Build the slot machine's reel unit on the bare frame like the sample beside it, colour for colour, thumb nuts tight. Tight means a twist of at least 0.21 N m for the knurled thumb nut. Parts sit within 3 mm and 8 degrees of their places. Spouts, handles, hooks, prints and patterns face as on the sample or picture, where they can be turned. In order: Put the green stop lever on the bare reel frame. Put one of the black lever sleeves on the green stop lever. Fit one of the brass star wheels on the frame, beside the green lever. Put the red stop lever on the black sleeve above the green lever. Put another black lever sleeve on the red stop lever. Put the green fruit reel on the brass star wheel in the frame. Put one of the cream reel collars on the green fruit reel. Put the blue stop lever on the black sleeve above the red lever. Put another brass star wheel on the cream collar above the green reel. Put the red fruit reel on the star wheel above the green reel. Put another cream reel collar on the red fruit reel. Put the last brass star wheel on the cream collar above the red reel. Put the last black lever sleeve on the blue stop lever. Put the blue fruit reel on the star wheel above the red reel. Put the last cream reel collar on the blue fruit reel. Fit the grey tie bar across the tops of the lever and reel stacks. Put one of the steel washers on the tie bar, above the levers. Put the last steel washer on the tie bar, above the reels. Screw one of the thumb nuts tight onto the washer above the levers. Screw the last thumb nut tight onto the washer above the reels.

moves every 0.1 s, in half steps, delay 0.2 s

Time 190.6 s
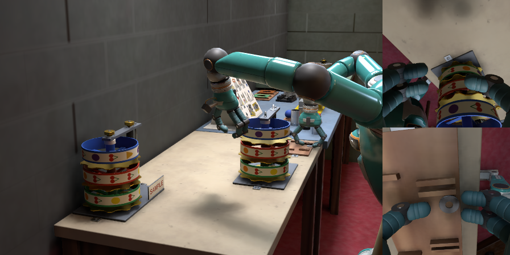C514 R619650750500600500592499460034t500473629i512525630m488524630e677568790 L529601616521597515441500581040t500529630i512472631m488472631e574552559

R500472500t500501501
R500468500t500503500
R500476500
R500490500
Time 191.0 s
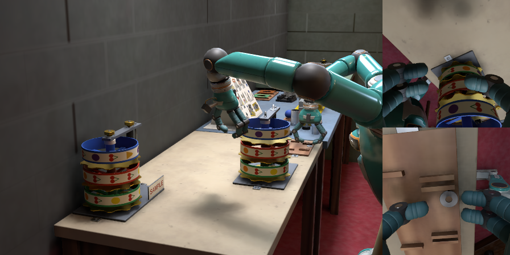C514 R619646750501600499592499460036t500472630i512525630m488524630e678568790 L529601616521597515441500581040t500529630i512472631m488472631e574552559

hold
hold
R500506500t500505500i500495500m500495500
R502514499
R503518500
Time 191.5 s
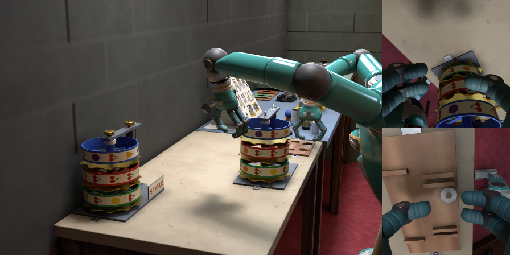C514 R619644750501600499592499460032t500475630i512524630m488524630e679567790 L529601616521597515441500581040t500529630i512472631m488472631e574552559

R503518500t500500499i500499500m500499500
R503516498t500502498i500498499m500498499
R503516498t500498500i500499500m500499500
Rt500501499i500498499m500498499
